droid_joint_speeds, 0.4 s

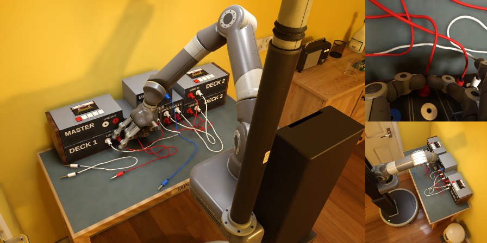R joints 30 53 43 112 -60 25 -53, 601 122 49, 18 27 -95, -8 96 25, 0, tips 0 -13 158, 30 97 176, 0 10 160, -30 95 176. Torso joints 803. Camera -363 570 996, 63 -45 -63, -55 -83 4

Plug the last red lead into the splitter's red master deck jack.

[0.00, -0.02, -0.01, 0.03, 0.00, -0.02, 0.02, 0.96, 0.000, -0.025, 0.007, 0.000, 0.000, 0.000, 0.000, 0.033, 0.013, 0.000, 0.000, 0.000, 0.000]
